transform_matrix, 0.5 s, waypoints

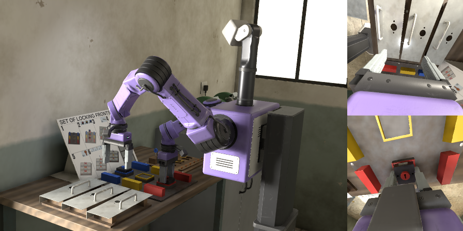R 385 -38 35, 0 0 -100, -3 -100 0, 49. L 450 240 159, 0 0 -100, 100 -4 0, 94. Base. Camera -502 1572 667, 47 -86 -19, -87 -48 6
right matrix: 1.000 -0.025 -0.003 0.385 -0.025 -1.000 0.001 -0.038 -0.003 -0.001 -1.000 0.035; gripper: 0.049
left matrix: 0.041 0.999 -0.001 0.450 0.999 -0.041 -0.001 0.240 -0.001 -0.001 -1.000 0.159; gripper: 0.094
base: 0.000 0.000 0.000

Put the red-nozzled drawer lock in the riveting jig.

right matrix: 1.000 -0.025 -0.003 0.385 -0.025 -1.000 -0.003 -0.038 -0.003 0.003 -1.000 0.032; gripper: 0.039
left matrix: 0.041 0.999 -0.002 0.450 0.999 -0.041 0.000 0.240 0.000 -0.002 -1.000 0.159
